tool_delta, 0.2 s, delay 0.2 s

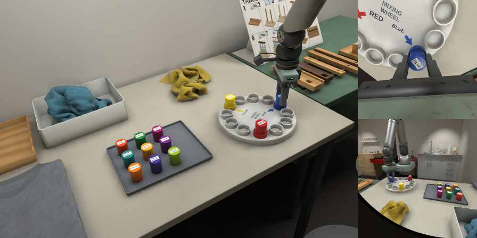R 300 544 808, 0 100 0, 2 0 100, 35. Base. Camera 1361, -5 60 80, 100 9 0

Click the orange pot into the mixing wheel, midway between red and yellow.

R500500493500500500515 B500500500
